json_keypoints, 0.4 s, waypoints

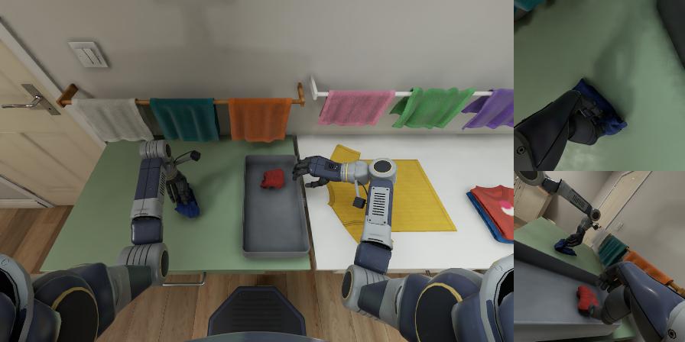R 486 -154 953, 17 44 -88, 33 82 47, 37, tips 15 21 124, 21 73 125, 4 73 125, -13 73 122, -28 76 109. L 453 259 863, -63 -18 -76, -73 -20 65, 2, tips 16 -41 123, 21 -59 126, 4 -58 125, -13 -53 122, -27 -55 109. Base. Head 0 55. Camera 106 0 1558, 57 0 -82, 0 -100 0
{"right": {"points": [465.4, -206.7, 1058.7, 476.7, -177.7, 939.4, 495.2, -131.0, 966.0], "thumb": [14.8, 20.9, 124.4], "index": [21.2, 72.9, 125.2], "middle": [3.9, 72.6, 125.1], "ring": [-12.7, 73.1, 121.7], "little": [-27.7, 75.6, 109.3]}, "left": {"points": [527.8, 280.9, 954.3, 444.5, 256.7, 870.7, 460.6, 261.2, 856.2], "thumb": [15.9, -41.4, 122.7], "index": [21.1, -58.7, 125.6], "middle": [4.3, -58.5, 124.7], "ring": [-12.8, -53.4, 121.9], "little": [-27.3, -55.4, 108.8]}, "base": [0.0, 0.0, 0.000], "head": [0.000, 0.961]}

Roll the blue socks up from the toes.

{"right": {"points": [465.5, -206.8, 1058.6, 476.7, -177.9, 939.2, 495.3, -131.0, 966.0], "thumb": [14.9, 20.8, 124.4], "index": [21.1, 72.2, 125.1], "middle": [4.0, 72.6, 125.1], "ring": [-12.6, 73.2, 121.7], "little": [-27.6, 75.0, 109.3]}, "left": {"points": [551.1, 296.7, 925.9, 457.9, 262.4, 857.9, 469.8, 266.7, 842.3], "thumb": [17.9, -59.4, 115.7], "index": [20.1, -45.8, 120.6], "middle": [4.0, -52.6, 122.6], "ring": [-12.8, -53.3, 121.9], "little": [-27.3, -54.4, 108.8]}, "base": [0.0, 0.1, 0.000]}
